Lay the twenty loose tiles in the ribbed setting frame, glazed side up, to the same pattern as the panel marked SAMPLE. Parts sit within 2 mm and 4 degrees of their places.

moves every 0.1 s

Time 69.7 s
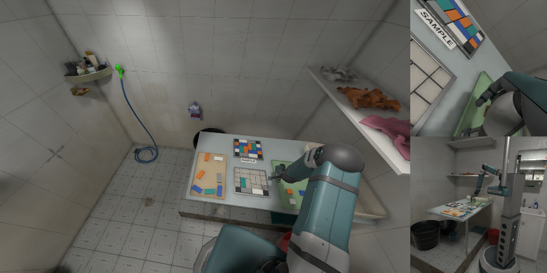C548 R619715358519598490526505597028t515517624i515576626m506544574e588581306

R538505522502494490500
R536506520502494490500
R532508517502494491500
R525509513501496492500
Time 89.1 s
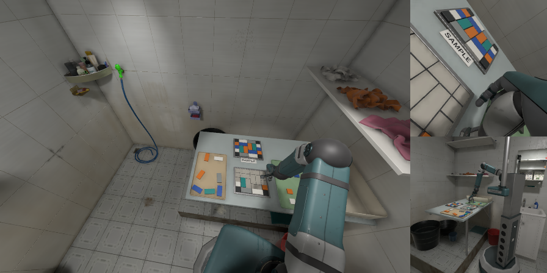C548 R607715360516598487518510598027t515518625i515576625m506544574e580578309

R553501506502502493500
R553502506502501493500
R553502506502501492500
R553502506503501492500
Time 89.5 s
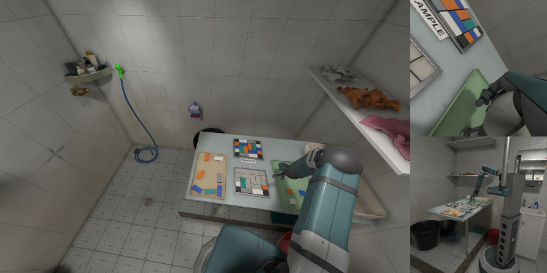C548 R630716363526596489521505598027t515518625i515576625m506544574e590584306

R552503506502500492500
R552504507502500492500
R549505507502500492500
R543507505502499492500
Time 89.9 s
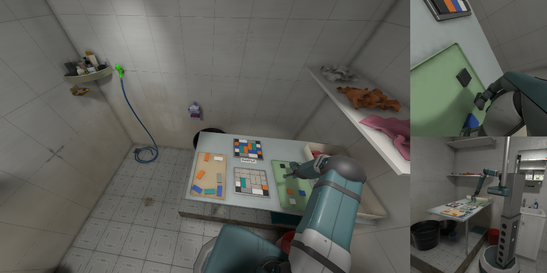C548 R651718366537593492521501598027t515518625i515576625m506544574e598593304

R533508504502499493500
R522507502501499495500
R511504501
hold
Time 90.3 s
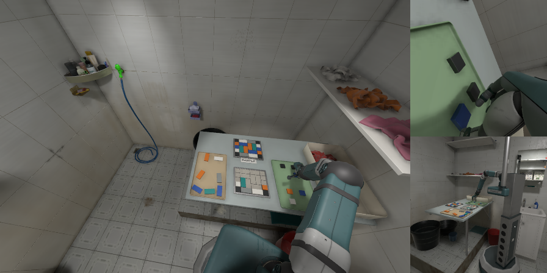C548 R660720367542591493520499598027t515518625i515576625m506544574e602600303

R501500500
R500500500
R500501500
R500507500
R500513500t500506500i500495500
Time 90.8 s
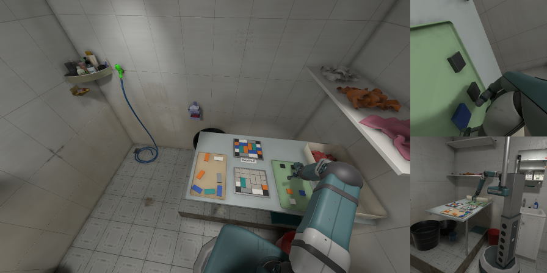C548 R660721367542590493520499598027t515518625i515576625m506544574e602601303

R500513500
R500509500
R500504500501500500500t500505500i500495500
Rt500504500
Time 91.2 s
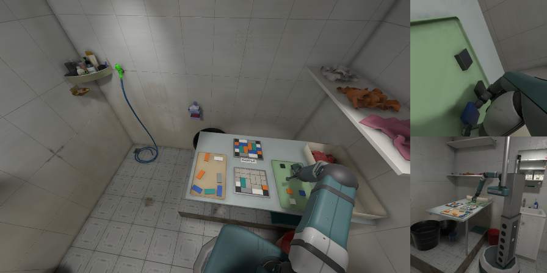C548 R660725367542590493520498598019t515523625i515571625m506544574e602605303

Rt500505500i500495500
R500501500500500500500t501502500i500499500
Rt501505499i501495499m500500498
R500501500501503503500t501506498i501494498m500500497
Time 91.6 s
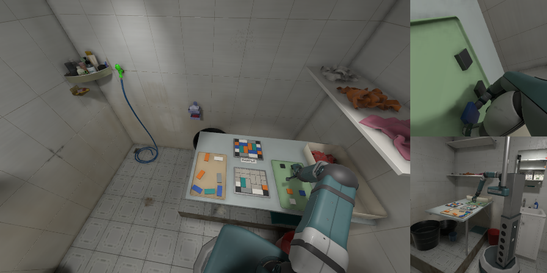C548 R660725367542591493521498598017t514525625i516569625m506544573e602604303

R501500501502507507500t501508498i500493498m500500497
R502500501503511510500t501506499i500494499m500500497
R502499500504513511500t502505500i500496500m500500497
R502499500504514511500m500500497
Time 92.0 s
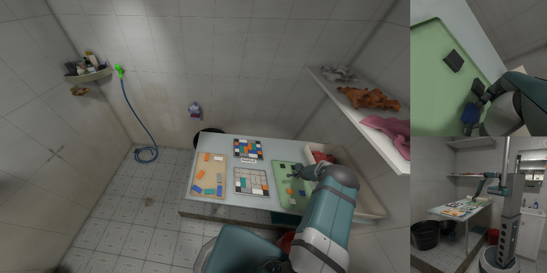C548 R660725367527596492537498593016t514526625i515570626m506544569e603605303

R502500500505514511500t502505499
R502500500505515511500i500495499
R502500499506515510500
R502500499506515509500
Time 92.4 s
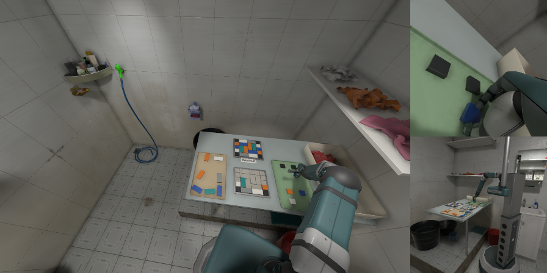C548 R660725367510599496557498582016t515526624i515570626m506544568e604605302

R502500499506515509500
R502500499507515509500
R502500499508515508500
R501500498507513506500
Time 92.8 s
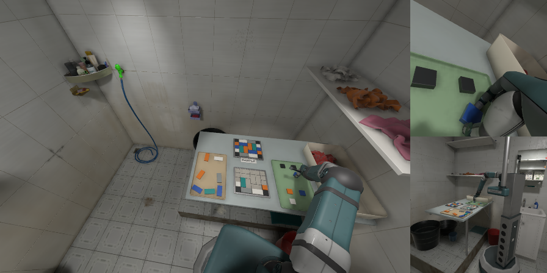C548 R661725367497600506574498567016t515526624i515569626m506544568e605605301

R501499498505509505500
R500494499503505503500
R499488500
R492483500500499500500
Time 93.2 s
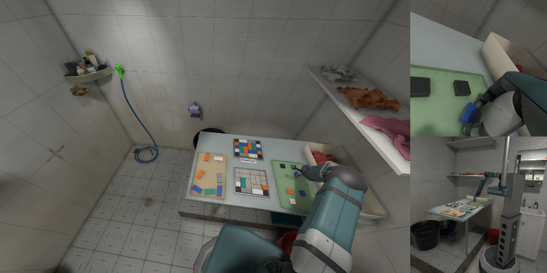C548 R660722367495599510578498562016t515526624i515569626m506544568e605603300

R483482499499497501500t499504499
R470484498498496501500
R458487497497494502500
R451491497496493502500
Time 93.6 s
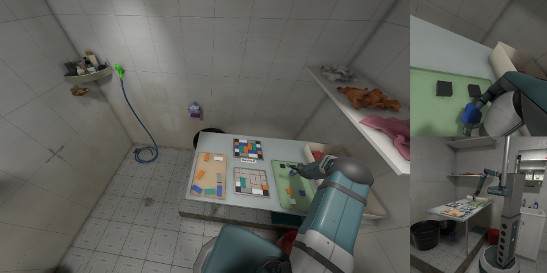C548 R646715365492599507574501568016t514525624i515569626m506544568e600591302

R448495497496492502500
R447497498497492502500
R446497498497492502500t500506499i501494499
R446498498496491502500i501493499m500500499
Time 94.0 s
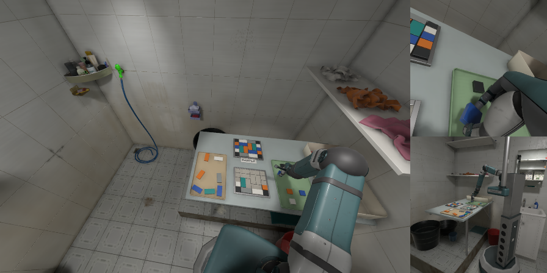C548 R623714364489599501565506576016t514525624i515569626m506544568e592583304

R446498498496491502500
R446499498496491502500t501507499m500500498
R446500498496490502500
R446501498496489502500
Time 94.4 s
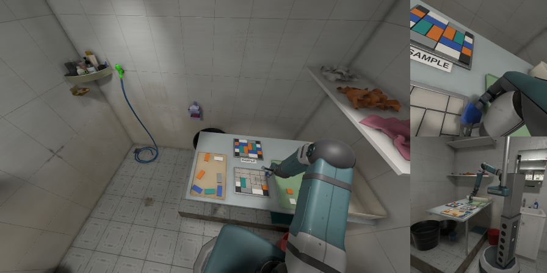C548 R601714362488599494553512584016t514526624i515569626m506544566e582578308

R446502498496489502500
R446502499496489501500
R445502498496489501500
R445503497496489501500
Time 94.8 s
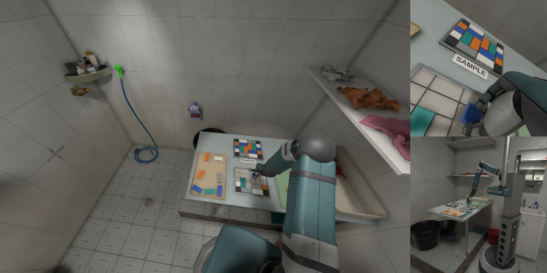C548 R578715361488598486538518591016t515526625i515569626m506544566e570575311

R446504498496488501500
R449506498497488501500
R454507498497490501500
R464507498498492501500
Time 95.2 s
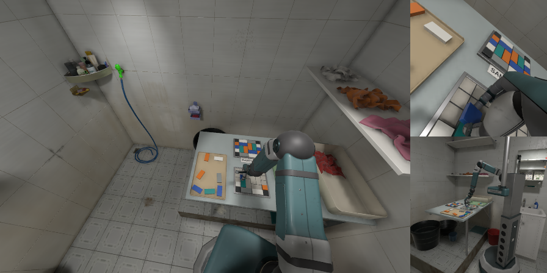C548 R558717360490597480523522595016t515526625i515569626m506544566e558576314

R475507499499494500500
R486505500t500505499
Rt500504499i501495499m500500501
R498500500
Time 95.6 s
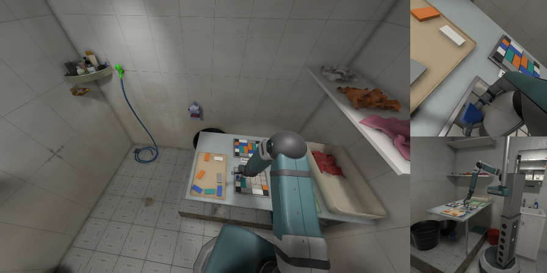C548 R554719360491597479519523596016t514525625i515569626m506544566e554578316

Rm500500502
Rt500505499
hold
R500501500500501500500
R500504500501502501500
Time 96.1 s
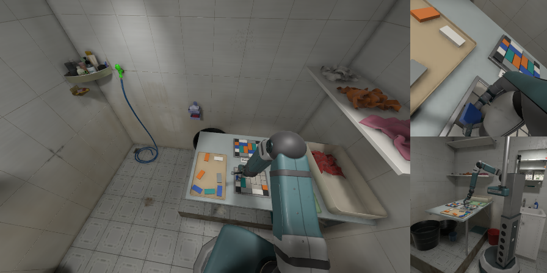C548 R553719360490597479519523595016t514525624i515569626m506544568e554578316

R500507501
R500509500
R500508500
R500505500
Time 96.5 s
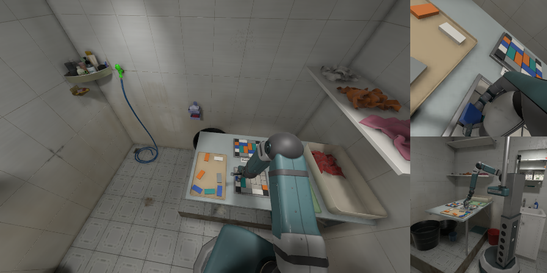C548 R553722360489597480520522595016t514525624i515569626m506544568e554581317

R501503501
R503502501
R503500501
R502500501500500500500
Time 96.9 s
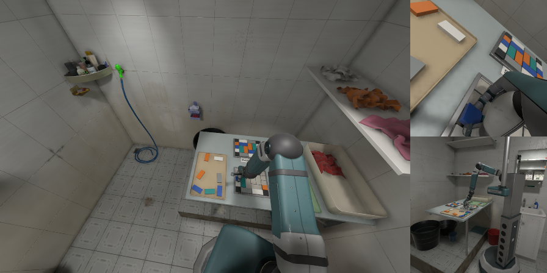C548 R554723360489597480521522595016t514525624i515569626m506544568e555582317

Rt500503500i500498500
R501500500t500501500i500501500
Rt500498500i500502500
Rt500496500i500504500
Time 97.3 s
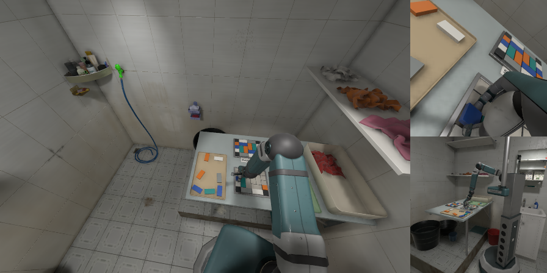C548 R554723361490597480521522595018t514524625i515570626m506544568e555582317

Rt500496500i500504500
Rm500500501
Rm500500503
Rm500500504
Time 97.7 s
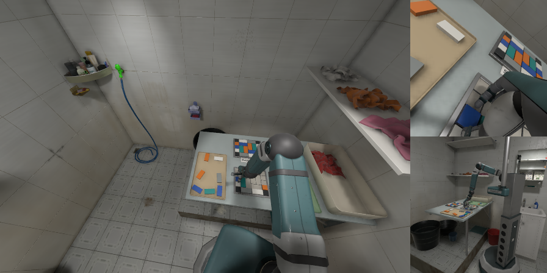C548 R554723361490597480521522595024t514520625i515573626m506544569e555582317

hold
hold
R500494500t501498500i500503500m500500501
R499488499t501496500i500504500m500500502
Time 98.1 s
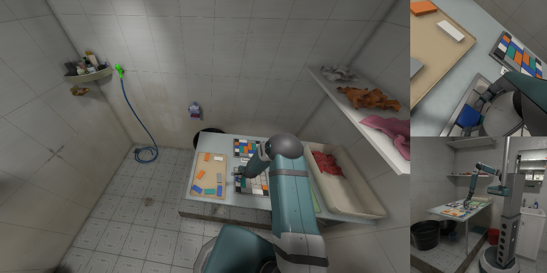C548 R554722361490597480521522595024t514520625i515574626m506544572e555581317

R491487497501500501500
R481489495502501502500
R470491492504502504500m500500501
R460492491505502505500
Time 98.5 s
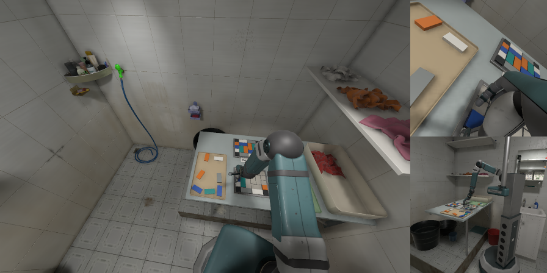C548 R547718359486598483521519596029t515516625i515577626m506544574e550576315

R455494489505502506500
R453495488506502507500
R452497488506501508500
R451498487506501509500
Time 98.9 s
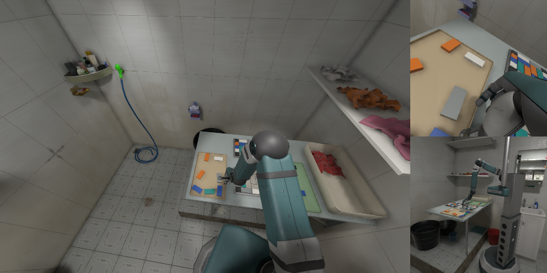C548 R527715355476597492522513597030t515516625i515577626m506544574e539575314

R451500487507502510500
R451501487507502511500
R452503487507501512500
R453505487507501514500
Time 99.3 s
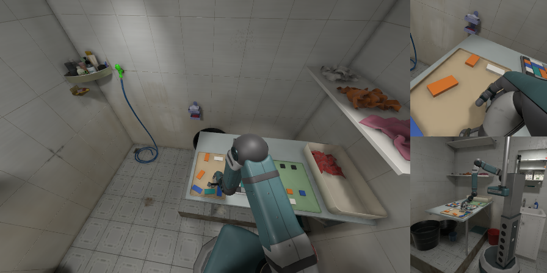C548 R506715350461592502522507597030t515516625i515577626m506544574e526578313

R454506487508501515500
R457506488508501516500
R463507489507501515500
R469509491506501514500
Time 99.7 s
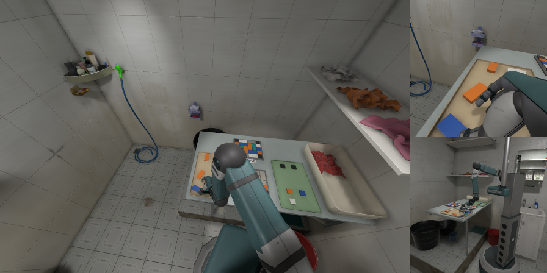C548 R488718346443581513523501597030t515516625i515577626m506544574e513589313

R477509493505501511500
R485508495503500508500
R492504497
hold
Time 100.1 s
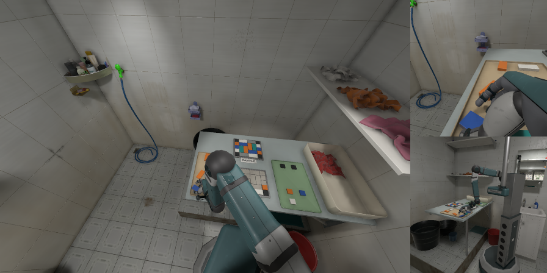C548 R481721344434573517524499597030t515516625i515577626m506544574e508597313

hold
R500500500
hold
R500502502501500501500
R500505503
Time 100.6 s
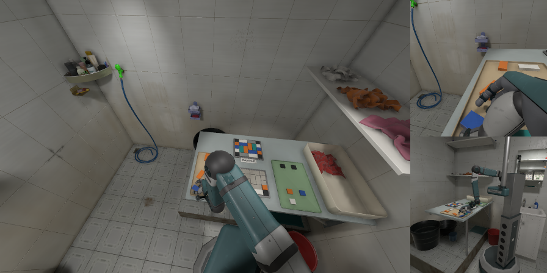C548 R480721344433572518524498597030t515516625i515577626m506544574e507598313

R500508503
R501510501t500506500i500494500
R501510500
R501507500500500500500t500506500i500494500
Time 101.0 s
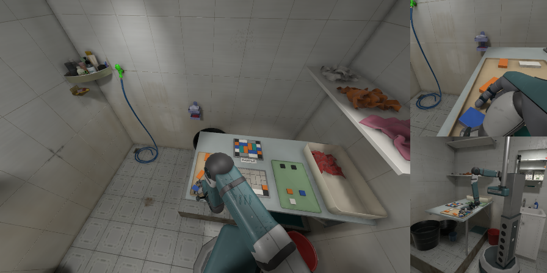C548 R480725345433572518524498597024t515520625i515573626m506544574e507602313

R501504500t500506500i500494500
Rt500505500i500494500
Rt499505499i500493499
Rt499504499i500496499
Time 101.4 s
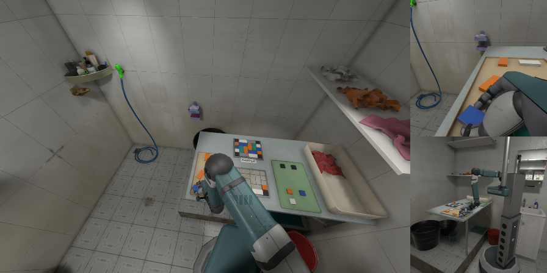C548 R480726345433572518524498597019t516523625i515569626m506544574e507603314

Rt499507498i500493498m500500497
R500500500499498496500
R499499501498495492500t499508499i501493499m500500497
R499498502498493488500t499506499i501494499m500500497
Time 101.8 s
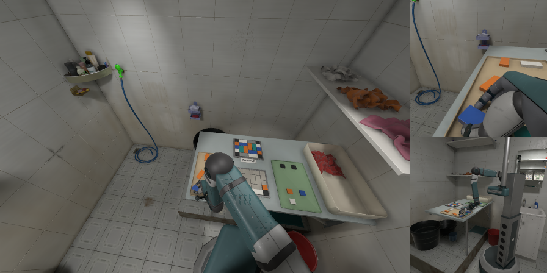C548 R480726345437576515521498598018t516523624i515568625m506544571e507600313

R499498502498490485500t499505499i501495499m500500497
R499498501498489485500m500500497
R499498501499489485500
R499499501500488486500
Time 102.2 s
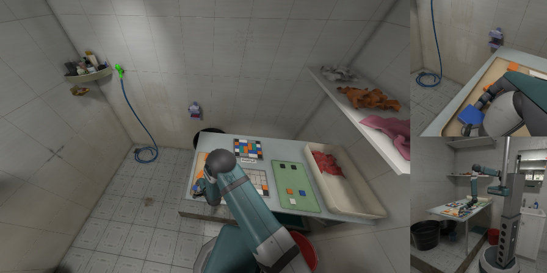C548 R480725345453588504505498600018t516523624i515568626m507544568e508593312

R499499501500487486500
R499499501501487486500
R499499501501486487500
R499499501502486488500
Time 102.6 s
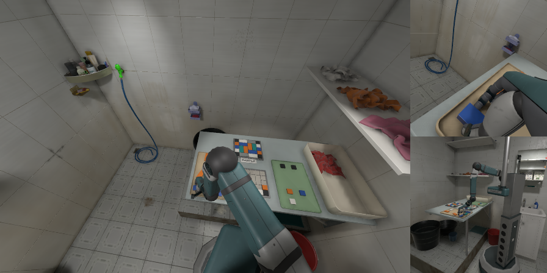C548 R481725345472596497485498599018t516524624i515568626m507544568e508589310

R499499501503486489500
R499499501503486489500
R499500500504485489500
R499500500504485490500
